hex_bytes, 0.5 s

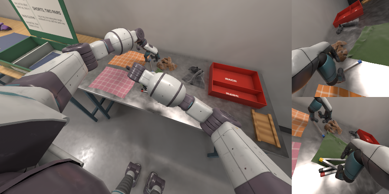R 34 599 479, 0 100 1, 79 0 62, 13, tips 24 34 133, 26 82 135, 8 54 93. L 53 615 771, 0 100 -1, -99 0 -10, 14, tips 24 -34 134, 26 -82 135, 8 -54 93. Base. Head 24 57. Camera 671, 0 84 54, 100 0 0

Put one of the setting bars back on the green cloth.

8037FB882800800800E2C8008008008008008008008008007FE7FD893800800800E1E800800800800800800800800800800800800800800
